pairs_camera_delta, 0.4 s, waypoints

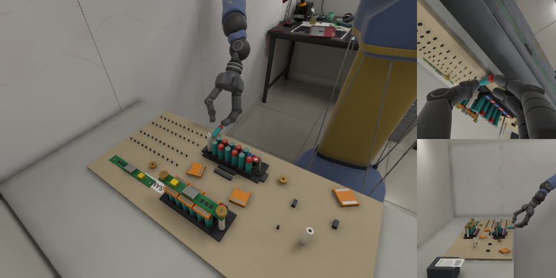R 42 -75 783, -28 96 5, 92 25 29, 27, tips 0 -26 177, 15 24 178, -15 24 178. Base. Camera 529, -5 -74 -67

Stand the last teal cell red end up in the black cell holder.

position x=+7 y=-1 z=+13 rotation rx=-21.1 ry=+14.7 rz=+6.2 thumb thumb_x=+0 thumb_y=+0 thumb_z=-1 index index_x=+0 index_y=+0 index_z=+0 middle middle_x=+0 middle_y=+0 middle_z=+0
